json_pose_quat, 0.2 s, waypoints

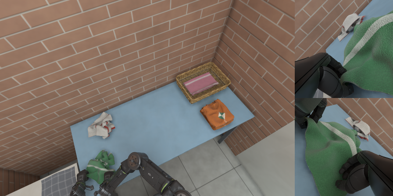R 477 53 20, 0 0 -100, 91 -41 -1, 12, tips 13 27 104, 18 53 105, 4 49 106, -11 47 102, -23 49 91. L 602 168 16, 18 -8 -98, -90 40 -20, 15, tips 12 -19 104, 18 -46 106, 3 -47 105, -11 -44 102, -23 -49 92. Base. Camera 135 -144 1328, 45 -28 -85, -62 -78 -7
{"right": {"position": [0.477, 0.053, 0.020], "rotation": [0.003, -0.839, -0.544, 0.001], "gripper": 0.012, "thumb": [0.013, 0.027, 0.104], "index": [0.018, 0.053, 0.105], "middle": [0.004, 0.049, 0.106], "ring": [-0.011, 0.047, 0.102], "little": [-0.023, 0.049, 0.091]}, "left": {"position": [0.602, 0.168, 0.016], "rotation": [0.056, -0.543, 0.834, -0.083], "gripper": 0.015, "thumb": [0.012, -0.019, 0.104], "index": [0.018, -0.046, 0.106], "middle": [0.003, -0.047, 0.105], "ring": [-0.011, -0.044, 0.102], "little": [-0.023, -0.049, 0.092]}, "base": [0.000, 0.000, 0.000]}

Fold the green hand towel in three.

{"right": {"position": [0.478, 0.053, 0.016], "rotation": [0.005, -0.839, -0.544, 0.003], "gripper": 0.004, "thumb": [0.013, 0.031, 0.104], "index": [0.018, 0.048, 0.105], "middle": [0.003, 0.043, 0.105], "ring": [-0.011, 0.042, 0.102], "little": [-0.023, 0.045, 0.091]}, "left": {"position": [0.604, 0.168, 0.013], "rotation": [0.067, -0.541, 0.832, -0.102], "gripper": 0.004, "thumb": [0.012, -0.025, 0.104], "index": [0.018, -0.040, 0.104], "middle": [0.003, -0.042, 0.105], "ring": [-0.011, -0.039, 0.102], "little": [-0.023, -0.043, 0.092]}}
